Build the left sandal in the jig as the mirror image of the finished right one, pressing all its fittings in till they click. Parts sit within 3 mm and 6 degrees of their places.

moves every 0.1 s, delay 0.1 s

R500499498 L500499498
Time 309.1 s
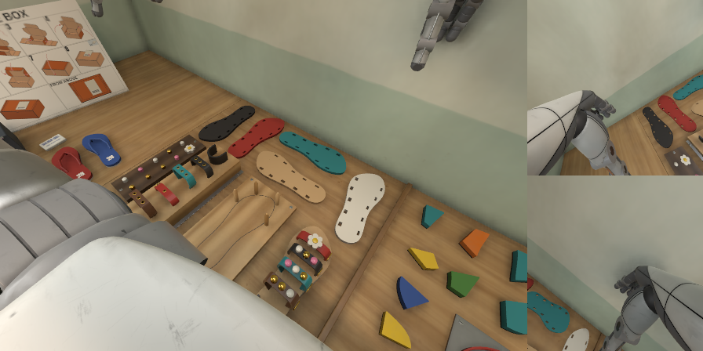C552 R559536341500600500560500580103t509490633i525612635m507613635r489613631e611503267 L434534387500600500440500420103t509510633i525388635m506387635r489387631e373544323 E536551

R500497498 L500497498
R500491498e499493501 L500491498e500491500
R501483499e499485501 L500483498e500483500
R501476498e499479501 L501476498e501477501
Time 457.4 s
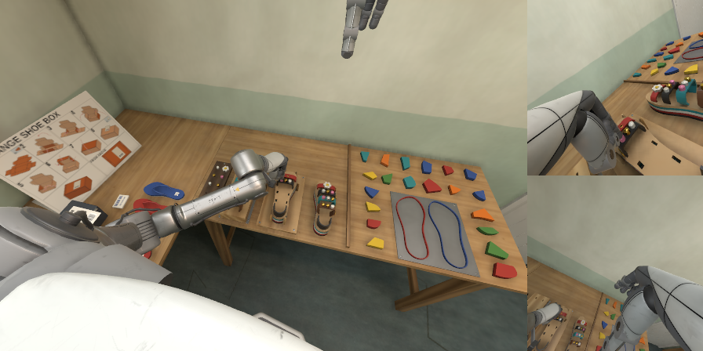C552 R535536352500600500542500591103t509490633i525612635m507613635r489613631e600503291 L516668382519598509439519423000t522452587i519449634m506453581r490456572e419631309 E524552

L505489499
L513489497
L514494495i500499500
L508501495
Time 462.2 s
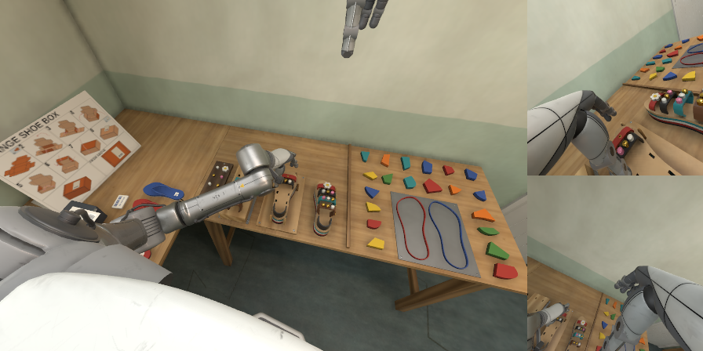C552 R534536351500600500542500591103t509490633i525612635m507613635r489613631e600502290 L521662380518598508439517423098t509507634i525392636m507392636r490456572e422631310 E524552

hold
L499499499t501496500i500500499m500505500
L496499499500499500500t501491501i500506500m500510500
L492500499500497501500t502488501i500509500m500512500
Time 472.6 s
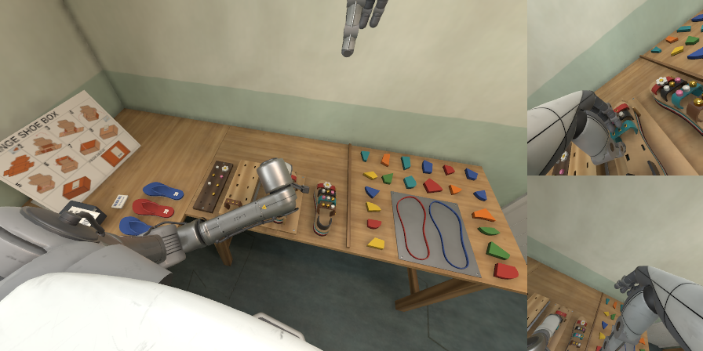C552 R534535351500600500542500591103t509490633i525612635m507613635r489613631e600502289 L517663366500600501475500403026t515470634i526428636m507428636r489457571e435638301 E524552

L500498499
hold
hold
hold
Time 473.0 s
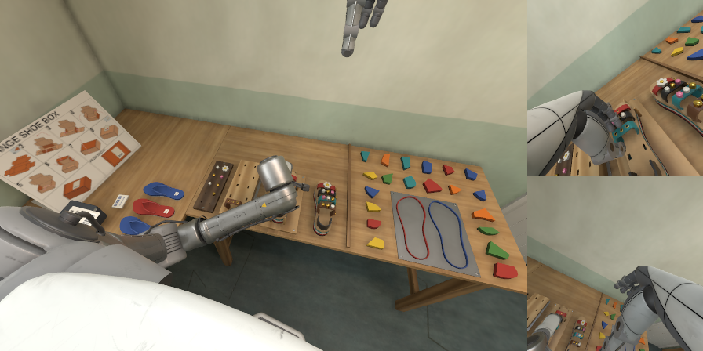C552 R534535351500600500542500591103t509490633i525612635m507613635r489613631e600502290 L517663367500600500475500403025t515470634i526429635m507428635r489457571e435638302 E524552

Lt500501501i500497501m499501500
Lt498510502i498488503m499508496
Lt496523502i495473502m498520476
Lt495533499i492466498m499522459
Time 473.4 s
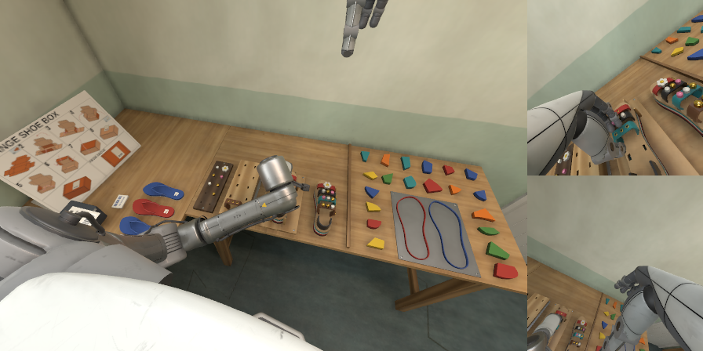C552 R534535351500600500542500591103t509490633i525612635m507613635r489613631e600502290 L517663366500600500475500403032t514475636i525421638m506433633r489457571e435638302 E524552

Lt496530497i493472496m501513456
Lt497519497i495484497m501505470
Lm500501487
Lm501502494
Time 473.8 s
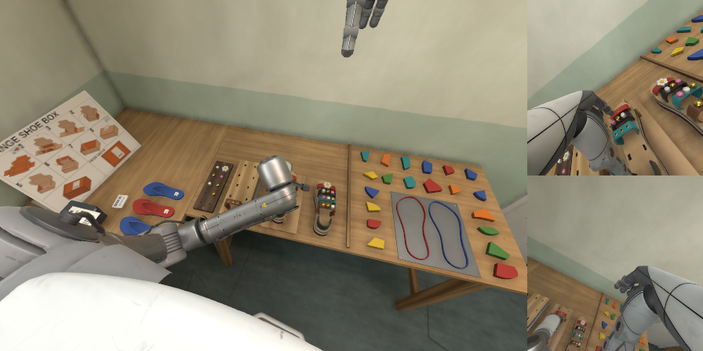C552 R534535351500600500542500591103t509490633i525612635m507613635r489613631e600502290 L517663366500600500475500403073t509509633i517387634m506452584r489457571e435638302 E524552

hold
L497499499t501495501i500503501
L490499500500502500500t501492501i499506501
L481499501501504500500t502489500i500509500e478495501
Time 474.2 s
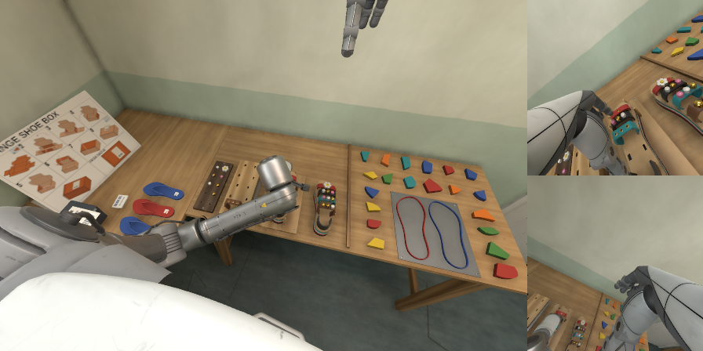C552 R534535351500600500542500591103t509490633i525612635m507613635r489613631e600502290 L516663366500600500475500403069t509507634i517390635m507453580r489457571e433638302 E524552

L471500503501505499500t502490500i500510500e467493500
L464500504501506499500t502491499i500510499
L459500505501507499500t502491496i500510496
L459499505501508500500t502490493i499511493
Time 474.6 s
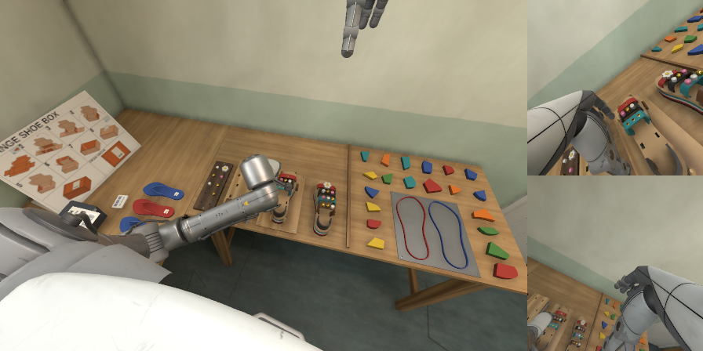C552 R534535351500600500542500591103t509490633i525612635m507613635r489613631e600502290 L503663369501600502467502405049t511494634i516404635m507453580r489457571e418634301 E524552

L459499504501508500500t503490490i500510490
L459500504501507499500t502490492i500510492
L458500505501507499500t502490495i501509495
L459499505501507500500t502492498i501510498
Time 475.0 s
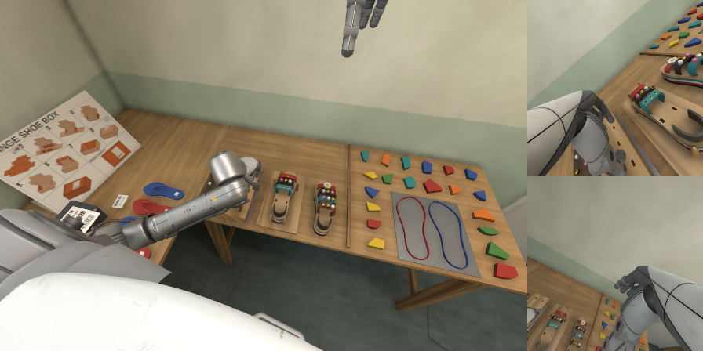C552 R534535351500600500542500591103t509490633i525612635m507613635r489613631e600502290 L486663371502600503457503410029t514481623i516418624m507453580r489457571e400627297 E524552

L459499505501508500500i501506499e460473496
L459500505501508499500t501497500i501505500e461470495
L459500505501507499500t500497500i500502500e463469494
L459501504501507500500t500499500i500500501e468471494
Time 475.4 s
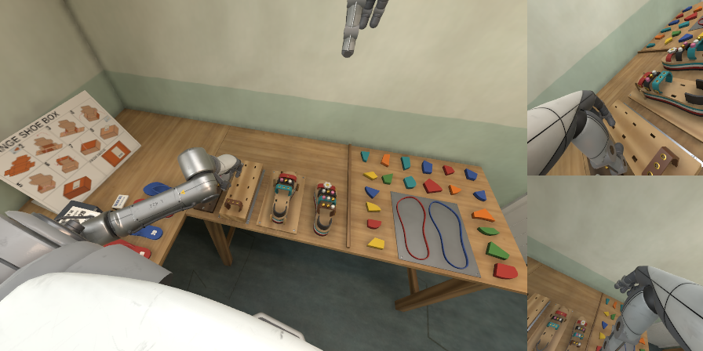C552 R534536351500600500542500591103t509490633i525612635m507613635r489613631e600502290 L469664374503600504447505415018t516475622i518426623m507453580r489457571e383615294 E524552

L460504504501507500500t500495498i501509497m500500499r500500499e471471495
L466512504501506500500t500499500i500501500m500499500r500500501
L474521503501505499500t500495499i500505498r499500500
L484528501t500500501i499496502r500500501
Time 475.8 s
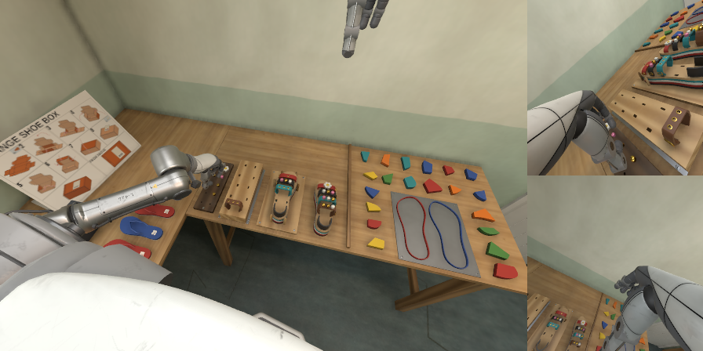C552 R535536351500600500542500591103t509490633i525612635m507613635r489613631e601502290 L453667376504600505439506421013t516471622i518430623m507453579r489457571e374606292 E524552

L492531500500501500500
L499528499
L501522499i500499500
L501513498
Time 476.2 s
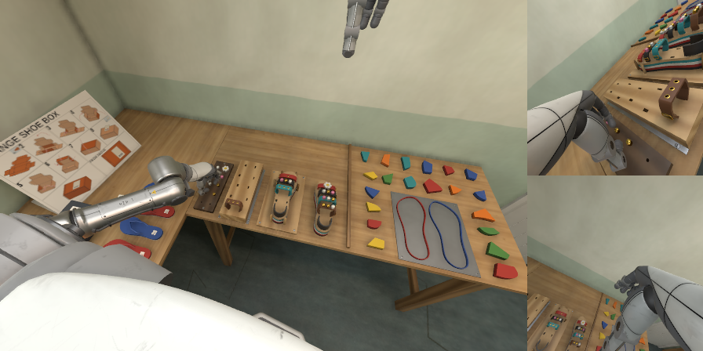C552 R535536351500600500542500591103t509490633i525612635m507613635r489613631e601502290 L450680377504600505438506422014t516471622i517428624m507453580r489457572e377610290 E524552

hold
L500500498
hold
hold
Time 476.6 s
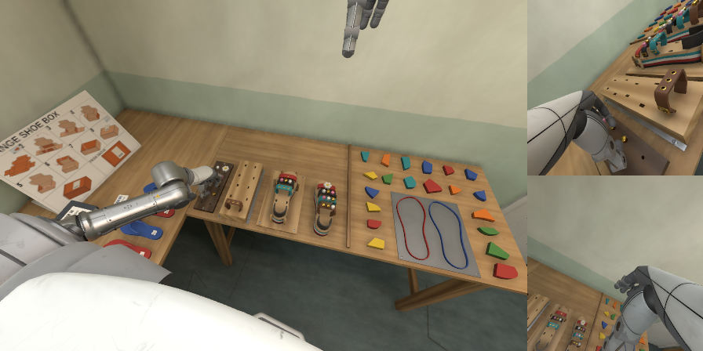C552 R535536351500600500542500591103t509490633i525612635m507613635r489613631e601502290 L450682377504600505438507422015t516471622i518428624m507453580r489457572e377611290 E524552

L501508499t500497500i500504500
L501517499t501495500i501505500
L501518499501500501500i501505500
L501514499t501495500i501505500
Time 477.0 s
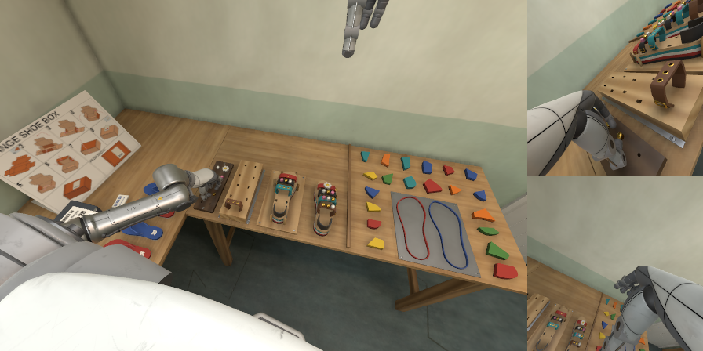C552 R535536351500600500542500591103t509490633i525612635m507613635r489613631e601502290 L450688377504600505438506422009t517467622i518432624m507453580r489457572e379614289 E524552

L500508499t501495500i500505500
Lt501495500i500505500
Li500505500
Lt501496500i501505500
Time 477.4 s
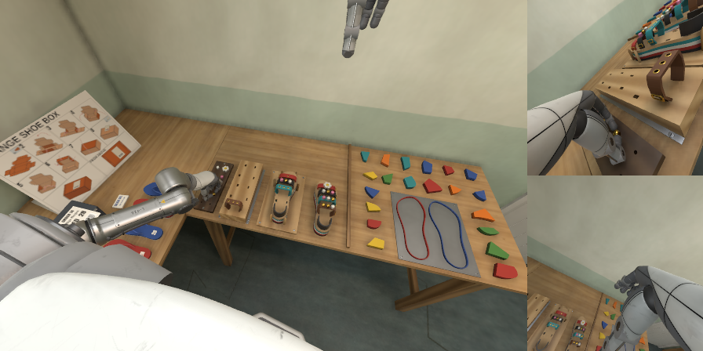C552 R535536351500600500542500591103t509490633i525612635m507613635r489613631e600502290 L450690377504600506438507422001t518462622i519436624m507453580r489457572e380615289 E524552

Lt500499500i500502499
Lt500496499i501504498m500500498r500500498
L500501497t500493497i501507496m500500496r500500497
L501497497t500493498r500500497
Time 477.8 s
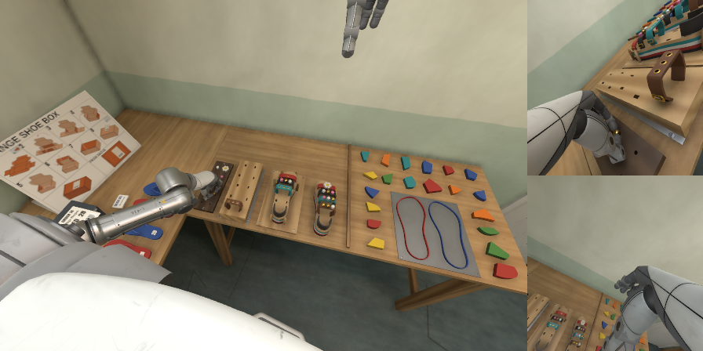C552 R535536351500600500542500591103t509490633i525612635m507613635r489613631e600502290 L450690377503600506438507422000t518461622i519437623m507452578r489457570e380615289 E524552

L501492498t500493498m500500497r500500497
L501484499t500494498m500500497r500500497
L500478499t500493498m500500497r500500497
L500467499
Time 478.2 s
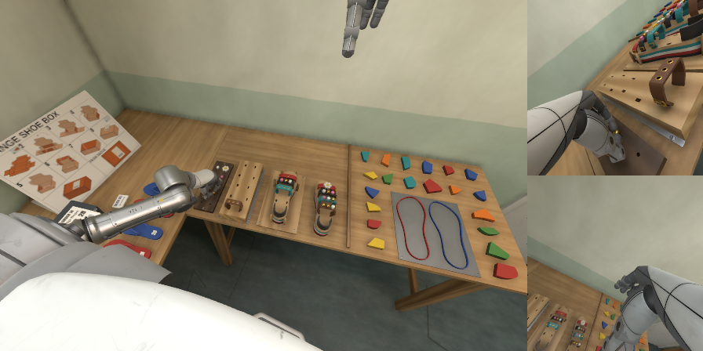C552 R535536351500600500542500591103t509490633i525612635m507613635r489613631e601502290 L450685377503600506438507422000t518461622i519438623m507452574r489457566e378613289 E524552

L502458498t500493498m500500497r500499497
L508455498
L518458498t500494498m500500497r500499497
L533470497t500494498m500500497r500499497
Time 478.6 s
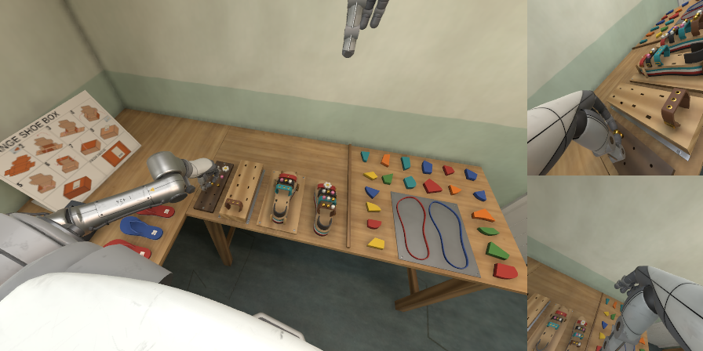C552 R535536351500600500542500591103t509490633i525612635m507613635r489613631e601502290 L454667377504600506438507422000t518461622i519438623m507452571r489456563e374606292 E524552

L545483497
L552493497
L553497497t500493498i501506498m500499499r500498499
L553499496
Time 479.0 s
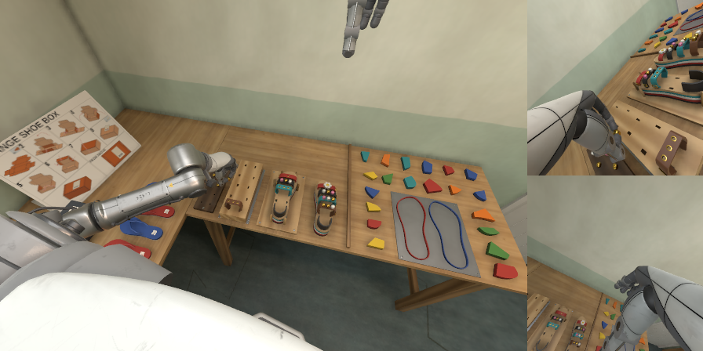C552 R535536351500600500542500591103t509490633i525612635m507613635r489613631e600502290 L473663376503600506438506422000t518461622i519438623m507452568r489454561e386616299 E524552

L553499496500500499500
L554499496
L553498496
L553498496
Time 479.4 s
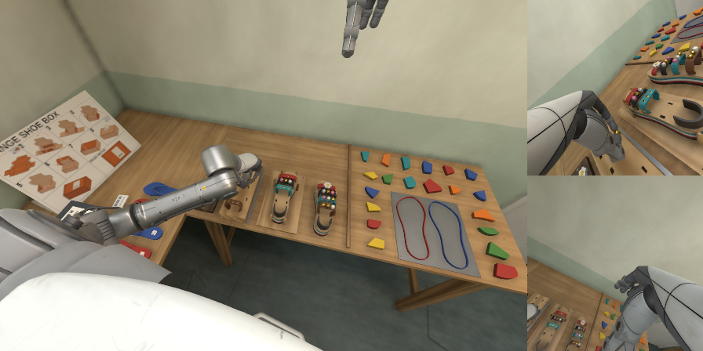C552 R534536351500600500542500591103t509490633i525612635m507613635r489613631e600502290 L496663374504600505438507422000t518461622i519437623m507451568r489453560e404625305 E524552

L550499497
L538503497
L524506497
L511504498
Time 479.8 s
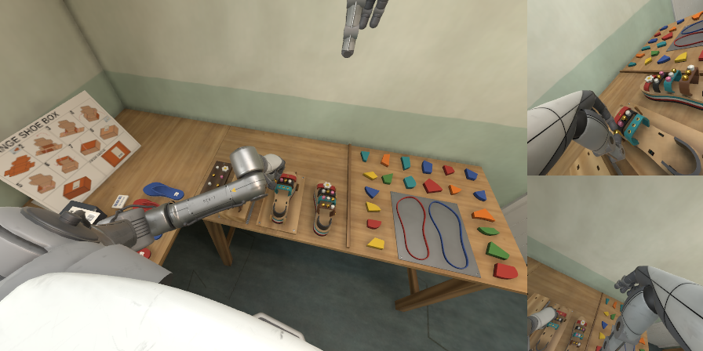C552 R534536351500600500542500591103t509490633i525612635m507613635r489613631e600502290 L511665373504600505438506422000t518461622i519437623m507451568r489453560e417630308 E524552

hold
L500499499
hold
L501500499
L503504497
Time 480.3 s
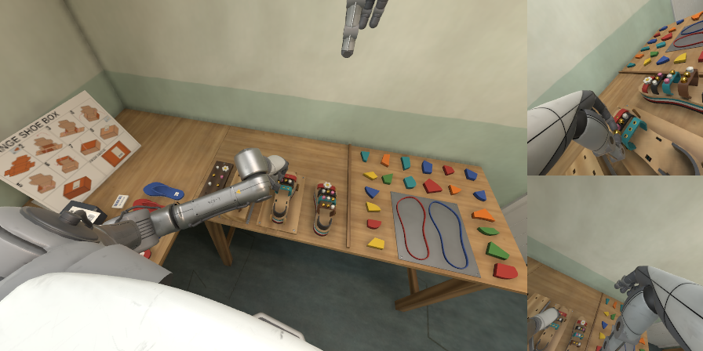C552 R534536351500600500542500591103t509490633i525612635m507613635r489613631e600502290 L513665373504600505438507422000t518461622i519437623m507451568r489453560e419631309 E524552

L505507496499501500500
L504509497
L502508498500500500500
L500505498t500493497
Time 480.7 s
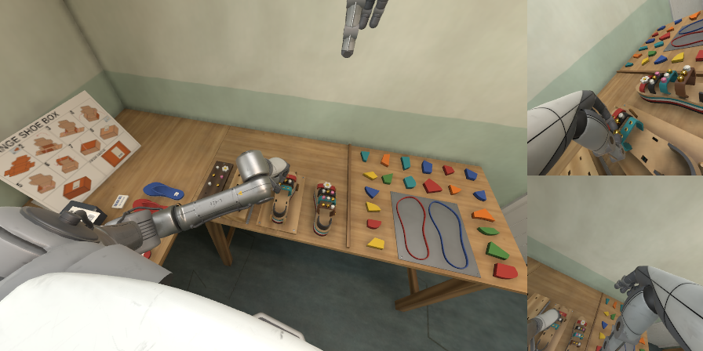C552 R534536351500600500542500591103t509490633i525612635m507613635r489613631e600502290 L514668373504600504437506422000t518461622i519437623m507451568r489453560e420631308 E524552

L500501499
hold
hold
Lt500495498i501505498
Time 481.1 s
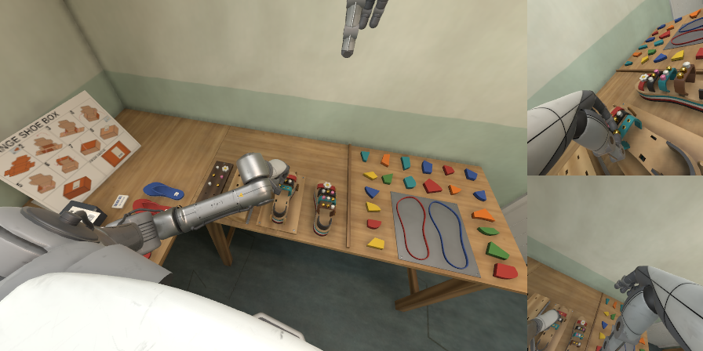C552 R534536351500600500542500591103t509490633i525612635m507613635r489613631e600502290 L514670373504600504438506422000t518461622i519437623m507451568r489453560e420632307 E524552

L500499499500501500500t500498499i500502499
Lt500501500i500499500
hold
L501499498500501500500t500501500i500499500
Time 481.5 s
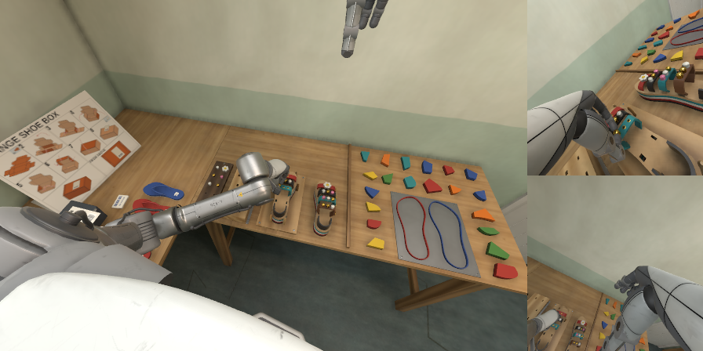C552 R534536351500600500542500591103t509490633i525612635m507613635r489613631e600502290 L514670373504600504437506423002t518462622i519436624m507451568r489453560e420631308 E524552

Lt500501500i500499500
L500499499500501500500t500503500i500497500
L500497499t499506500i499494500m500501504r500502503
L500489499t499508500i499492500m500501506r500503507e498495508
